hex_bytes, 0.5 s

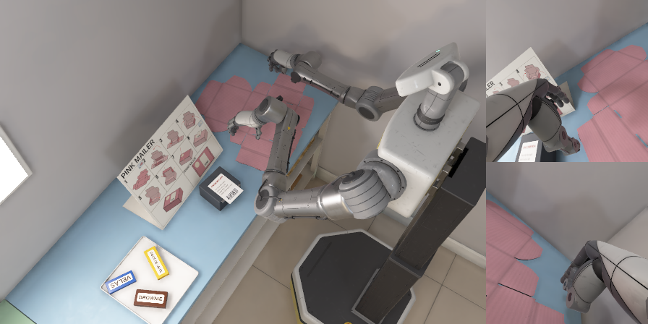R 139 1684 1523, -25 92 28, -78 -37 51, 0, tips 22 48 87, 19 52 135, 7 47 80, -11 43 71. L 25 1587 1115, 5 100 -2, 92 -5 -39, 77, tips 11 -5 134, 25 -98 136, 6 -99 135, -11 -98 131. Base. Camera 2527, 1 85 53, 100 -1 0

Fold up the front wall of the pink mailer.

800800800800800800FFF8008008008008008008008008008008008007EA732C0B7B87FD80246A8078468028017D68028007F9800800800800800800800
